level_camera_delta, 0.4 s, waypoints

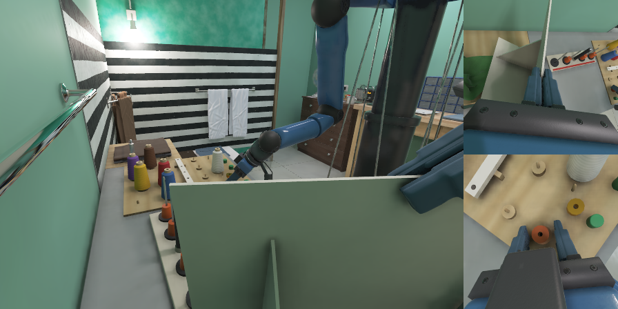R 5 412 804, -57 79 25, 40 0 92, 44. L 152 90 168, -72 69 10, -4 -18 98, 7. Base. Camera 443, 1 36 93, 100 -2 0

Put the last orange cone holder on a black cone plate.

R500499500500500500460 L501499500500500500493 B500500500
